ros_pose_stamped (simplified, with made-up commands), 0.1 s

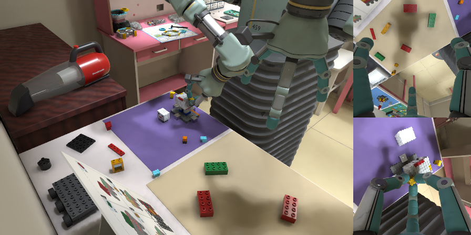R 380 -27 89, 16 -56 -82, -73 -62 28, 12, tips 0 -14 146, 12 7 144, -10 9 146. L 469 325 321, 0 0 -100, 0 -100 0, 142, tips 0 82 147, 71 -41 147, -71 -41 147. Base. Camera 860 542 577, -47 -64 -61, -82 57 2
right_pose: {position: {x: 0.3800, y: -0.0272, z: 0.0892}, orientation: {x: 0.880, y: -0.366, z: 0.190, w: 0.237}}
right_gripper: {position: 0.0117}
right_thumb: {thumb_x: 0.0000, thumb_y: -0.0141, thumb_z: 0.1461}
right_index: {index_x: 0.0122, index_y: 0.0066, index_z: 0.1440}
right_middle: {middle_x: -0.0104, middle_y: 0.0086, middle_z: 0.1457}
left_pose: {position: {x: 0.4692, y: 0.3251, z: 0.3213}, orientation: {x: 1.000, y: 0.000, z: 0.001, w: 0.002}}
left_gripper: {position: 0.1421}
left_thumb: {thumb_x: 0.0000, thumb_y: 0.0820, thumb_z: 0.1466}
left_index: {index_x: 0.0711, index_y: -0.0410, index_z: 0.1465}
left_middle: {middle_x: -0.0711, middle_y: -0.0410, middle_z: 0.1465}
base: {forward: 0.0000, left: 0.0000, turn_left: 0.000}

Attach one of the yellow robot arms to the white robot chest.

right_pose: {position: {x: 0.3805, y: -0.0304, z: 0.0757}, orientation: {x: 0.883, y: -0.363, z: 0.184, w: 0.234}}
right_gripper: {position: 0.0000}
right_thumb: {thumb_x: 0.0000, thumb_y: -0.0095, thumb_z: 0.1443}
right_index: {index_x: 0.0054, index_y: 0.0021, index_z: 0.1430}
right_middle: {middle_x: -0.0056, middle_y: 0.0030, middle_z: 0.1426}
left_pose: {position: {x: 0.4707, y: 0.3245, z: 0.3208}, orientation: {x: 1.000, y: 0.000, z: 0.000, w: 0.001}}
